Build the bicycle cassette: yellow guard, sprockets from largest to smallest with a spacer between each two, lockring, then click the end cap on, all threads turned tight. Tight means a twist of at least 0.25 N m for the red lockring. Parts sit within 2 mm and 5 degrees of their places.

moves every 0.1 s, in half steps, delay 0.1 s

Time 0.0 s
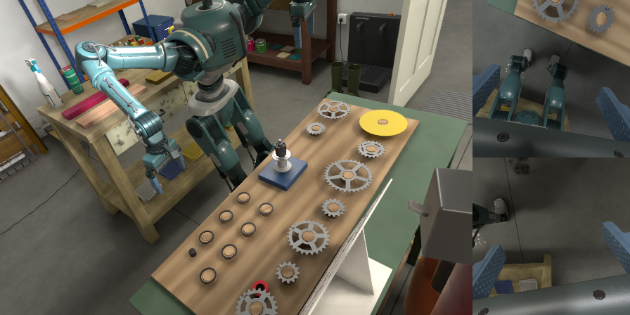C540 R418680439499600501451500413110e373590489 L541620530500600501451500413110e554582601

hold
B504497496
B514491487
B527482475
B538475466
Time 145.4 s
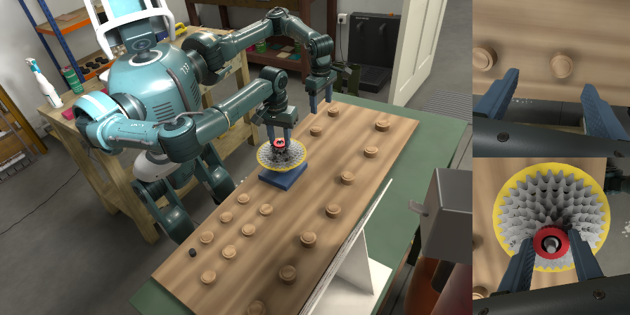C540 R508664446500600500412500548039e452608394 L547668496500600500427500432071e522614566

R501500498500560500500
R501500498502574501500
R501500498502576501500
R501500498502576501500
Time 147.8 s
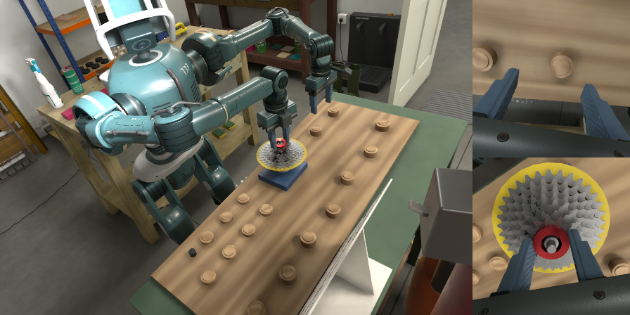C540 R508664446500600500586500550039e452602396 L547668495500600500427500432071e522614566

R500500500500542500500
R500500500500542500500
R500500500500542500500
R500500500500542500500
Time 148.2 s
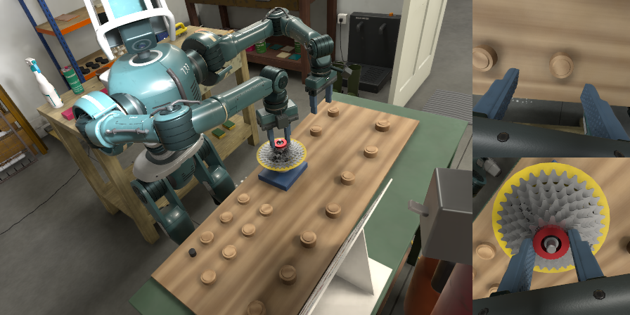C540 R508664446500600499597501523039e452601396 L548668496500600500427500432071e522614566

R500500500502540501500
R500500500502528501500
hold
hold
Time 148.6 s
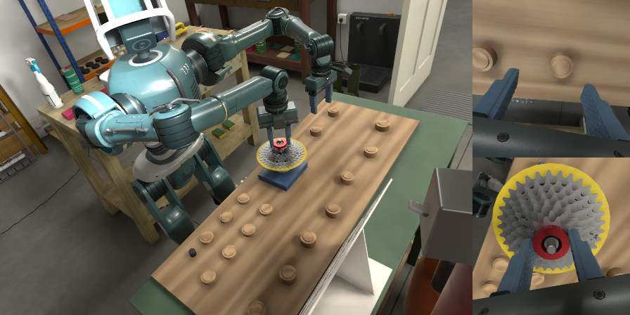C540 R508664446499600500600501503039e452600396 L548668496500600500427500432071e522614566

R501500498498504499510
R501500498498504499508
hold
hold
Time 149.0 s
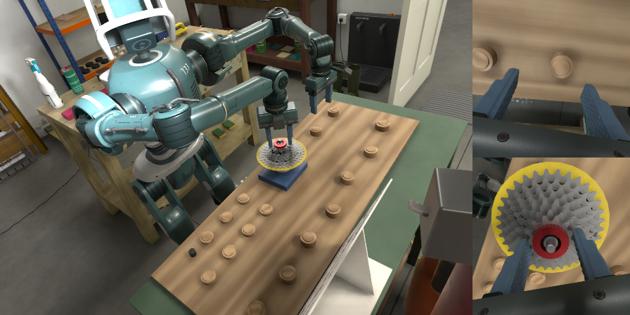C540 R508664445500600499600500501047e452600396 L547668495500600500427500432071e522614566

R499496502
R500484500
R498472499
R493466493500498500500
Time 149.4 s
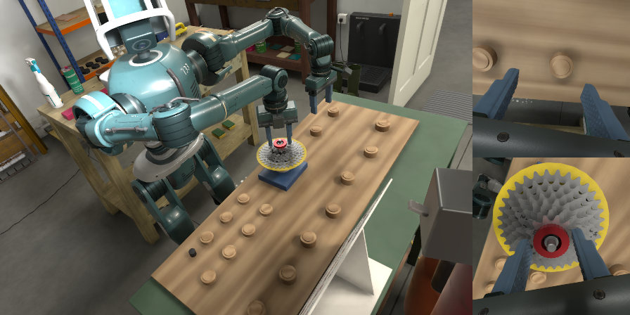C540 R508661445500600499600500501047e451598396 L548668495500600500427500432071e522614566

R482470484502494501500
R464486466500486500500
R446504446500480500500
R433518433500474500500
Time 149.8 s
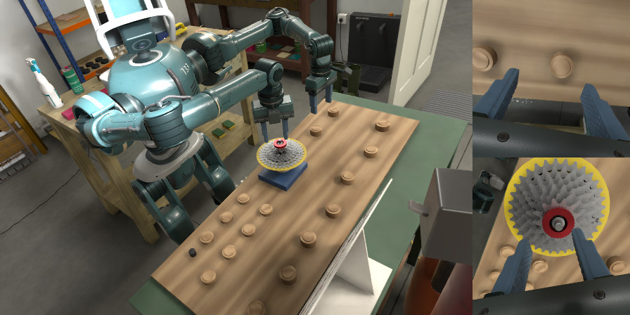C540 R502657440500600499600500508047e445596388 L548668496500600500427500432071e522614566

R426524426500470500486
R424528425500468500500
R424530425500466500500
R424534425499466502500
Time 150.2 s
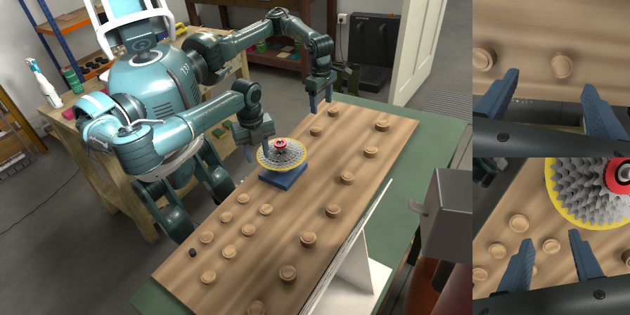C540 R486662424500600500595499530033e429600371 L547668495500600500427500432071e522614566

R424534425497466501500
R426532426497466501500e409514454
R424532425499466502500
R424532425500466500500
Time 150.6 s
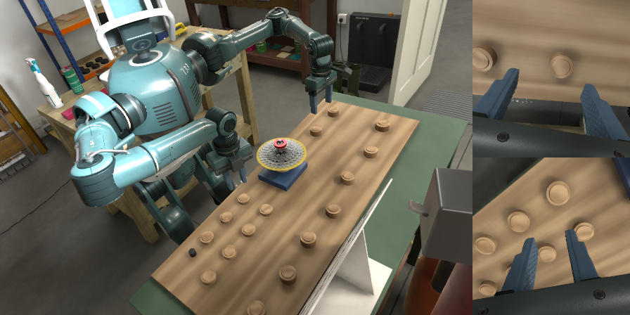C540 R470669408500600500584500554033e409604360 L547668495500600500427500432071e522614566

R424534425500466500500
R424532425497466501500
R424532425497466501500
R426532426499468502500e396516502
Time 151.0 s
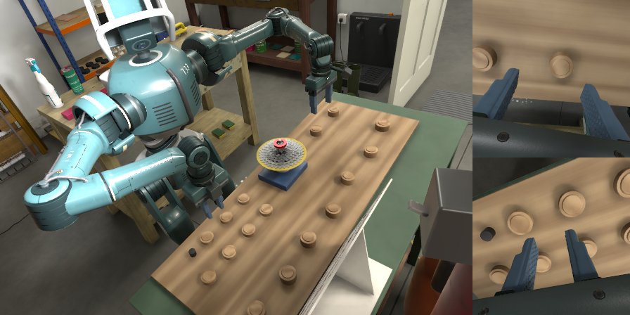C540 R453676392500600500568500574033e384610356 L547668495500600500427500432071e522614566

R431534429499470502500
R448532447499476502500
R464532466499482502500
R483520482
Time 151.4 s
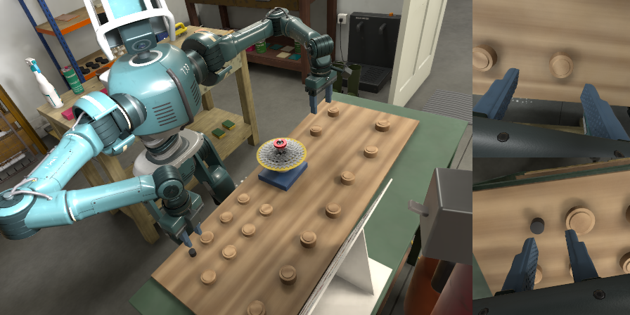C540 R440684379500600500551500586033e368614357 L547668495500600500427500432071e522614566

R496508495
hold
hold
R500500500
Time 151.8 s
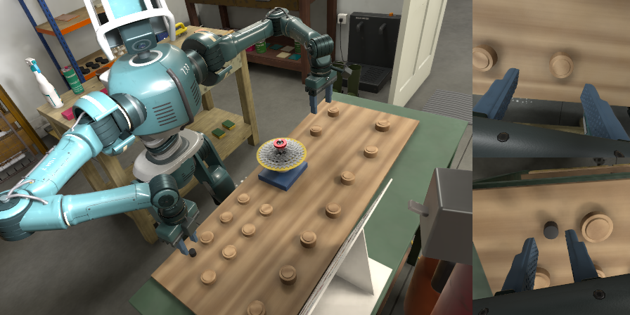C540 R438686377499600500549500587033e368614358 L548668496500600500427500432071e522614566

hold
R500502500
R500514500
R498526499
R497530501
